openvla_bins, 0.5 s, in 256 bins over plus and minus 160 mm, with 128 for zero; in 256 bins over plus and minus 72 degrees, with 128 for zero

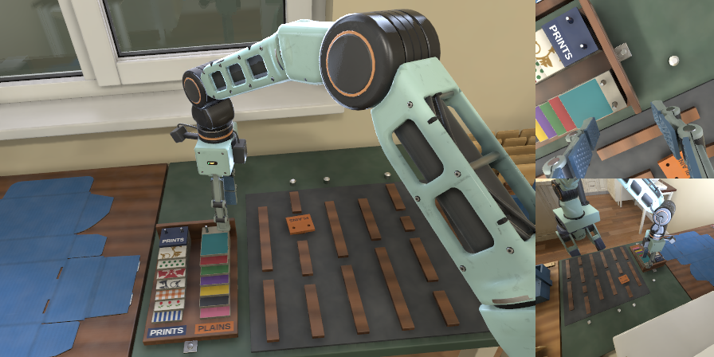R -84 63 889, 5 78 62, 13 -62 78, 68. Camera 703, -5 -78 -62

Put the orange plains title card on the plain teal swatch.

177 123 145 124 68 81 126
